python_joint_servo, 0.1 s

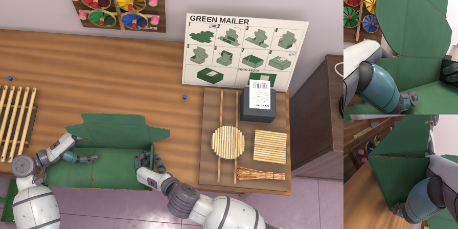R joints 68 32 -67 110 20 -45 -27, 720 69 856, 78 -2 -62, 3 100 0, 5, tips 24 47 153, 30 71 154, 6 73 151. L joints 45 17 16 72 90 -82 -37, 752 287 836, 0 -85 -53, -82 31 -48, 35, tips 40 -34 150, 30 -90 155, 6 -89 154. Torso joints 468. Base. Camera 461 -13 2100, 32 1 -95, 2 -100 0
right.servo_j([1.184, 0.560, -1.176, 1.924, 0.352, -0.778, -0.472])
right.gripper.move(0.005)
right.move_thumb(0.024, 0.047, 0.153)
right.move_index(0.030, 0.071, 0.154)
right.move_middle(0.006, 0.073, 0.151)
left.servo_j([0.793, 0.294, 0.286, 1.260, 1.571, -1.430, -0.639])
left.gripper.move(0.035)
left.move_thumb(0.040, -0.034, 0.150)
left.move_index(0.030, -0.090, 0.155)
left.move_middle(0.006, -0.089, 0.154)
torso.move(0.468)
base.move(0.000, 0.000, 0.000)

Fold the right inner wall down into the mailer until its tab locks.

right.servo_j([1.137, 0.551, -1.173, 1.911, 0.232, -0.727, -0.472])
right.gripper.move(0.000)
right.move_thumb(0.025, 0.075, 0.141)
right.move_index(0.029, 0.053, 0.146)
right.move_middle(0.006, 0.072, 0.151)
left.servo_j([0.792, 0.283, 0.289, 1.239, 1.572, -1.422, -0.682])
left.gripper.move(0.046)
left.move_thumb(0.021, -0.023, 0.153)
left.move_index(0.030, -0.087, 0.154)
torso.move(0.467)
